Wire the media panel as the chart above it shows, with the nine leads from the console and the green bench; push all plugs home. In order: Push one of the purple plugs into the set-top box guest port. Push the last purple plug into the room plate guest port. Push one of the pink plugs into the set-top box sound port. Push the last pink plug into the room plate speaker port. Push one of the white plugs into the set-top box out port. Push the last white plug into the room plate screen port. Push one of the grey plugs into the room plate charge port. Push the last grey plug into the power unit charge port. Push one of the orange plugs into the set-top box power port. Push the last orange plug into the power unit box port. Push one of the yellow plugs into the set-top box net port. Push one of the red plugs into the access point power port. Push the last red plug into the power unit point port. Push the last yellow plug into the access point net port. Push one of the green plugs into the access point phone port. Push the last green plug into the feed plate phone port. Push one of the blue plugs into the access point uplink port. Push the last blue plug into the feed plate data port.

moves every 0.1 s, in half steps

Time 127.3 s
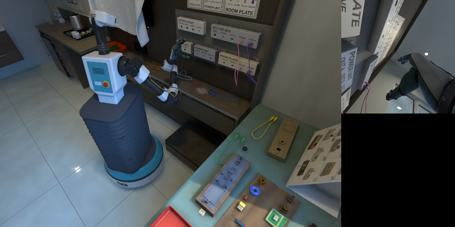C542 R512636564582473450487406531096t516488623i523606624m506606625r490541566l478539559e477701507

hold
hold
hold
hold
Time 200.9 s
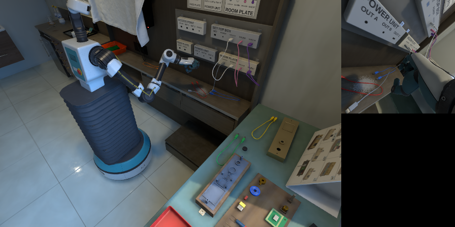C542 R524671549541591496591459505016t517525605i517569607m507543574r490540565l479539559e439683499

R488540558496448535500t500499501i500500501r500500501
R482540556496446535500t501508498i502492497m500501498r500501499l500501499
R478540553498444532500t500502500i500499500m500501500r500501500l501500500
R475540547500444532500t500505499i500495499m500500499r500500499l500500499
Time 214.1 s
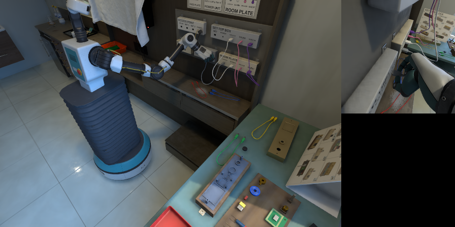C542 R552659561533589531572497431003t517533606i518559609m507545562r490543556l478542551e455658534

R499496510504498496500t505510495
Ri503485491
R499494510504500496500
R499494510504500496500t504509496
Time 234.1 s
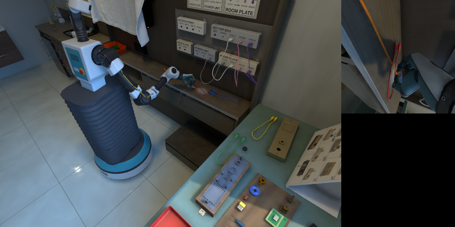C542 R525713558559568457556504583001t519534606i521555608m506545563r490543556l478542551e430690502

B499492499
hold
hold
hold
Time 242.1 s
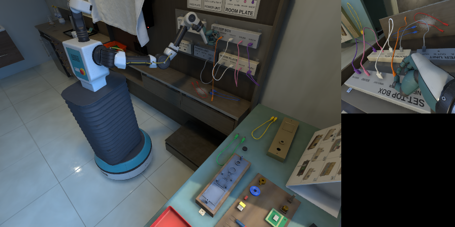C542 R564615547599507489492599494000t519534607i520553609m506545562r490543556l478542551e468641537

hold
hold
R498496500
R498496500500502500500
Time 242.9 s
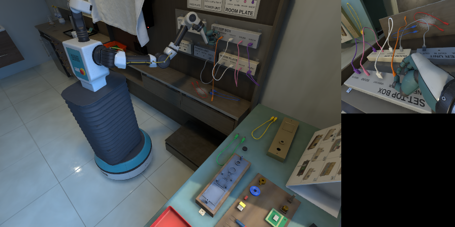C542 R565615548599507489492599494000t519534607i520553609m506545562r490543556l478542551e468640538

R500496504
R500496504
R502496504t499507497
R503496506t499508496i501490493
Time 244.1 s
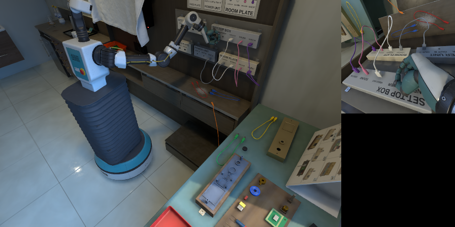C542 R566615549599507489492599494000t518539605i520549606m506546562r490543556l478542551e467639540

Rt500505497i500497497
Rt500500499i500501500
Rm500499502r500499502l500499502
Rm500498505r500499504l501498503
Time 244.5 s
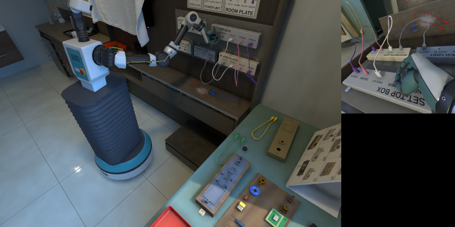C542 R566615549599507489492599494000t518538605i520550607m506546561r490543555l478542550e467639540

Rm500498505r500498504l501498504
Rt500501500m500499504r500499503l501499503
Rm500500503r500499502
Rm500500502l500500501
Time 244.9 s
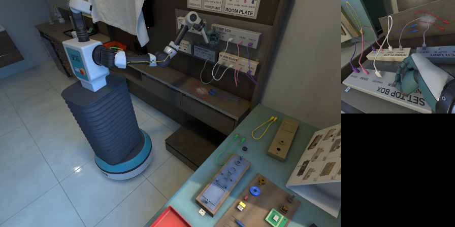C542 R566615549599507489492599494000t518538606i520550607m506544567r490541559l479541554e467639540

Rt501506497i501495497m500500502r500500501l500500501
Rt501512493i502490493m500499500
Rt501513493i502489493m500500497r500501498l500501498
Rt501507496i501494496
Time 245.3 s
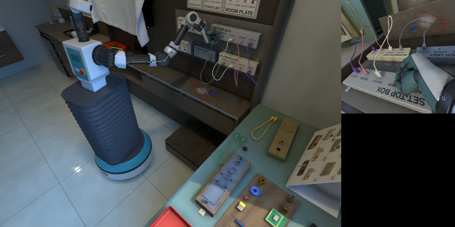C542 R566615549599507489492599494000t518539605i520549606m507544567r490542560l478541554e467639540

Rt500502499i500498499m500500497r500501497
Rt500499500i500501500m500500497r499501498l500501498
Rm500501500r499500499l501500500
Rm500500502r500499501l501499501
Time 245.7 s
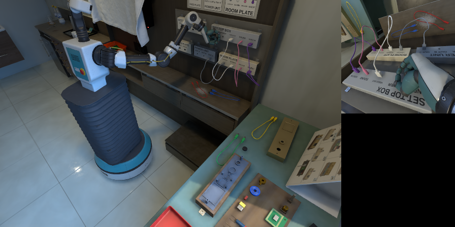C542 R566615549599507489492599494000t517538605i519551607m507544564r490543557l478542552e467639540

Rt501502499i501499499m500500504r500499503l501499503
Rt501508496i501493496
Rt502513492i503488492m500500501r500500501l500500501
Rt501510494i501491494m500500497r500501497l500501498
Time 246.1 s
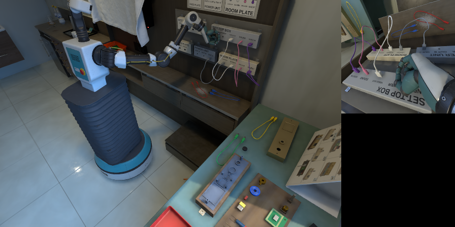C542 R566615549599507489492599494000t517540605i521549606m507544567r490542559l478541554e467639540

Rt501504498i500497498r500501497
Rt501499500i500501500m500500497
Rt501498500i500502501m500501498l500500499
Rt500498500m500500501r500500501l500499501
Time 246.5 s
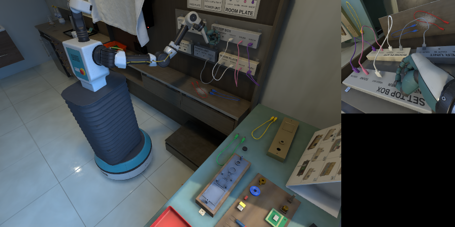C542 R566615549599507489492599494000t517538605i520551607m507545563r490543557l478542551e467639540

Rt500501500i500499500m500500503r500499502l501499502
Rt501508496i501493496m500499504r500499503
Rt502513493i502488492m500500501r500500501
Rm500501498r500501498l500501498
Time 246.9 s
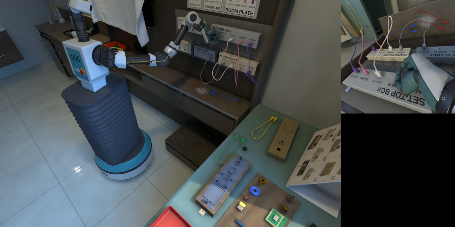C542 R566615549599507489492599494000t517539605i520549606m507544566r490542559l479541553e467639540

Rt501507496i501494496m500500497
Rt501502499i501499499m500500497r500501497
Rt500499500i500502501m500501497r500501498l500501498
Rm500501500r499500500l500500501
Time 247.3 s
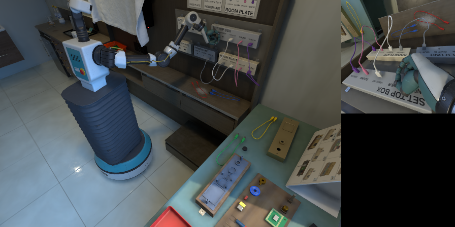C542 R566615549599507489492599494000t517538605i520551607m507545562r490543556l478542551e467639540

Rt500499500m500500503r500499502l501499502
Rt501504498i501496498m500499505r500498503l501498503
Rt502510495i502490494m500499503r500499502
Rt502513492i502488491m499500500r500501500l500501500
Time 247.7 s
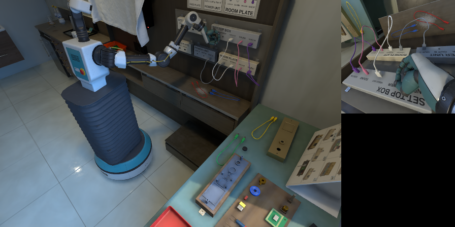C542 R566615549599507489492599494000t517539604i520550606m507544566r490542559l479540553e467639540

Rt501509495i501491494m500500497r500501497l500501498
Rt501505498i501495497
Rt501500500i501500500m500500497r500501498l500501498
Rt501499500m500501499
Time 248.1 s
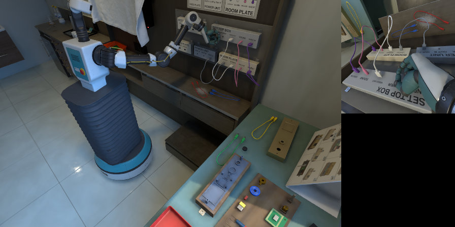C542 R566615549599507489492599494000t517539605i520550607m506544563r490543556l478542551e467639540

Rm500500502r500500501l500500501
Rm500500503r500499503l501499503
Rt500505498i500496497m500499504r500498503l501498503
Rt501511495i501491494m500500502r500499502
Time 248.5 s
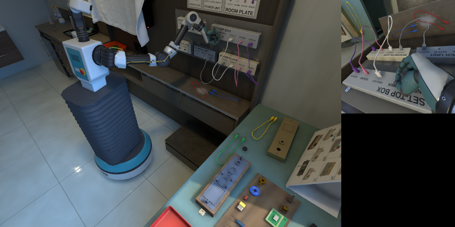C542 R566615549599507489492599494000t518538605i520550606m506544566r490542559l479541553e467639540

Rt502513493i502489492m500500499r500500499l500500499
Rt501507496i501494496m500500497r500501497l500501498
Rt501502499i501498499m500500497
Rt500499500i500501501m500500497r499501498l500501498
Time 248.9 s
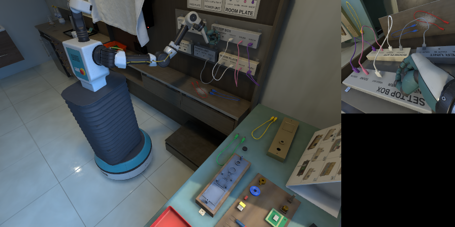C542 R566615549599507489492599494000t517539605i520550606m506544564r490542557l478541552e467639540

Rm500501500r499500500l500501500
Rt500499500m500500502r500500502l500500502
Rm500500504r500499503l501499503
Rt501506497i501494496r500499503
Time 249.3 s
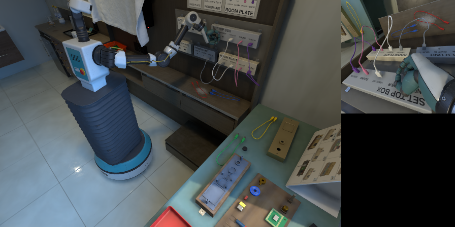C542 R566615549599507489492599494000t517537605i520551607m507544565r490542558l478541553e467639540

Rt502512493i503489492m500500501r500500501
Rt502513493i503489492m500500499r500501498l500500499
Rt502508496i502494496m500500497l500501498
Rt501503499i501498499r500501497
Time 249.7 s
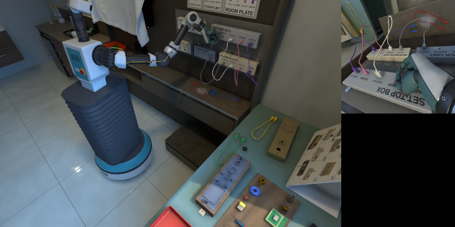C542 R566615549599507489492599494000t517539605i520549606m507544565r490542558l478541553e467639540

Rt500499500i500502501m500500497l500501498
Rm500500499l500500499
Rt500499500m500500502r500499501l500499501
Rt501503498i501497498m500500504r500499503l501499503
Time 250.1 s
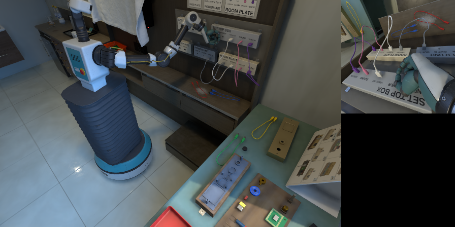C542 R566615549599507489492599494000t517538605i520551607m507544564r490542557l478541552e467639540

Rt502509495i502491494
Rt502513492i502488491m500500501r499500500l501500500
Rt502510495i502491494m500500497r500501497l500501498
Rt501505498i501496498
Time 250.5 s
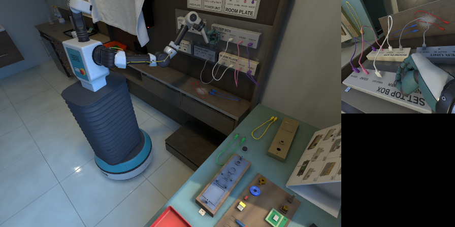C542 R566615549599507489492599494000t517539604i520549606m507544565r490542557l478541552e467639540

Rt501500500i501500500m500500497l500501498
Rt500498501i500502501m500501498r500501499
Rm500500501r500500501l500499501
Rm500500503r500499502l501499502
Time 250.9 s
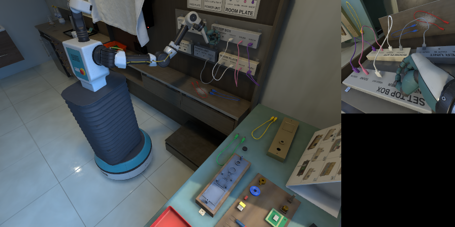C542 R566615549599507489492599494000t517537605i520551607m507545563r490543557l478541552e467639540

Rt501506497i501494497m500499504r500499503l501499503
Rt501512493i502489493m500500502l501500501
Rt502514492i502488492m500500499r499500499l500500499
Rt501508496i501493496m500500497r499501497
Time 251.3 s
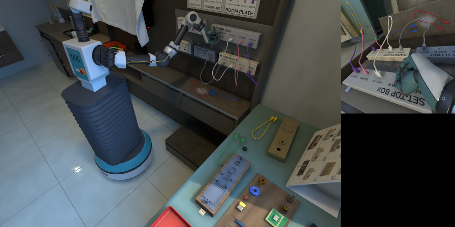C542 R566615549599507489492599494000t517539605i520549606m507544565r490542558l479541553e467639540

Rt501503499i501498499m500500497l500500498
Rt500499500i500502501m500500497r500501498l500501498
Rm500501500r500500499l500501500
Rt500499500m500500503r500499502l501500502
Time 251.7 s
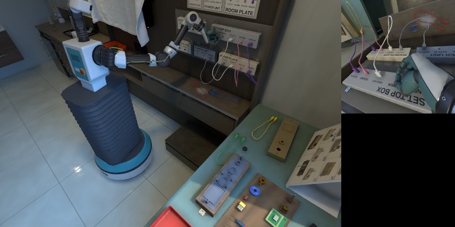C542 R566615549599507489492599494000t517538605i520551607m507545563r490543556l478542551e467639540

Rt501503498i501497498m500500504r500499503l501499503
Rt502509495i502492494
Rt502513492i502488491m499500500r500501500l500499500
Rt502510495i502491494m500500497r500501497l500501498
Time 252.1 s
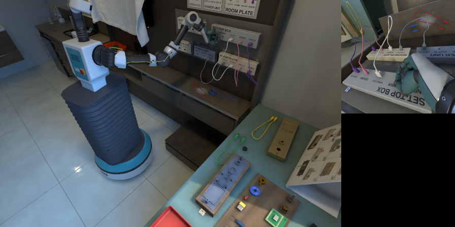C542 R566615549599507489492599494000t517539604i520550605m506544566r490542558l478540553e467639540

Rt501505498i501495498l500501498
Rt501500500i500500501m500500497l500501498
Rt500498500i500502501m500501499r500501499
Rm500500502r500500501l501500501
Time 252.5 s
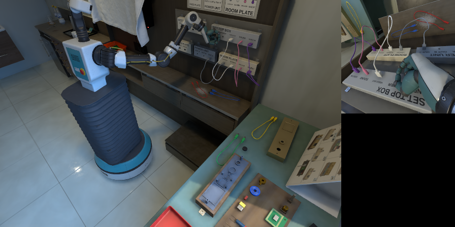C542 R566615549599507489492599494000t517537605i520551607m506545563r490543556l478542551e467639540

Rm500499503r500499503l501499502
Rt501506497i501494496m500499504l501499503
Rt502512494i503489493m500500502l500499501
Rt502514493i503488492m500501499r500500499l500500499
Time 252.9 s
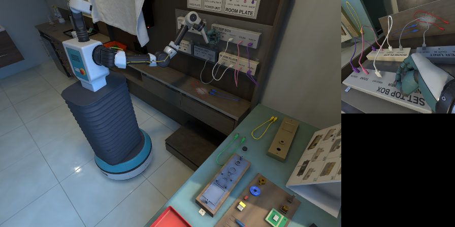C542 R566615549599507489492599494000t518539604i520549605m507544566r490542559l478540553e467639540

Rt501508496i502493496m500500497r500501497l500501498
Rt501503499i501498499m500500497l500501498
Rt500499500i500501501m500500497r500501498l500501498
Rm500501500r499500500l501500500
